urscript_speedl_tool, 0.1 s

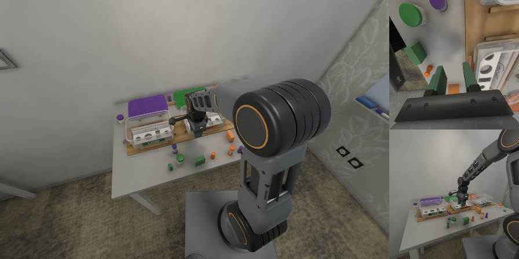R 7 537 405, 0 100 0, -36 -1 93, 36. Base. Head -2 52. Camera 642, 0 79 61, 100 0 0

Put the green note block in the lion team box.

speedl(in_tool([0.054, -0.228, 0.057, 0.05, 0.03, -0.11]), a=5)
rq_move(157)
set_base([0.000, 0.000, 0.00])
set_head([0.00, 0.00])
